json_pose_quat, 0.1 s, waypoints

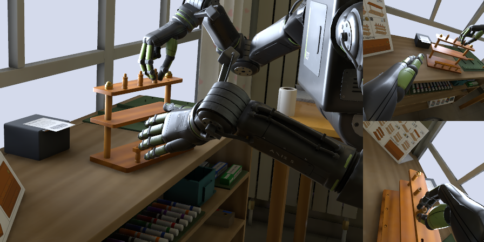R 437 -184 202, 8 7 -99, 91 40 10, 5, tips 15 38 125, 24 58 125, 6 57 125, -10 43 56, -22 42 51. L 336 203 158, -34 -74 -58, -93 37 7, 30, tips 56 -104 74, 27 -144 96, 4 -153 102, -18 -145 97, -40 -123 85. Base. Camera 372 1247 469, 0 -97 -26, -100 -1 6
{"right": {"position": [0.437, -0.184, 0.202], "rotation": [0.014, 0.546, 0.836, 0.052], "gripper": 0.005, "thumb": [0.015, 0.038, 0.125], "index": [0.024, 0.058, 0.125], "middle": [0.006, 0.057, 0.125], "ring": [-0.010, 0.043, 0.056], "little": [-0.022, 0.042, 0.051]}, "left": {"position": [0.336, 0.203, 0.158], "rotation": [0.398, 0.512, -0.725, 0.233], "gripper": 0.030, "thumb": [0.056, -0.104, 0.074], "index": [0.027, -0.144, 0.096], "middle": [0.004, -0.153, 0.102], "ring": [-0.018, -0.145, 0.097], "little": [-0.040, -0.123, 0.085]}, "base": [0.000, 0.000, 0.000]}

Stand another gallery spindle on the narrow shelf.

{"right": {"rotation": [0.014, 0.546, 0.836, 0.051], "gripper": 0.008, "thumb": [0.015, 0.035, 0.125], "index": [0.024, 0.061, 0.125], "middle": [0.006, 0.060, 0.125]}, "left": {"rotation": [0.397, 0.509, -0.728, 0.231], "gripper": 0.029, "thumb": [0.056, -0.103, 0.076], "little": [-0.040, -0.124, 0.084]}, "base": [0.000, 0.000, -0.001]}
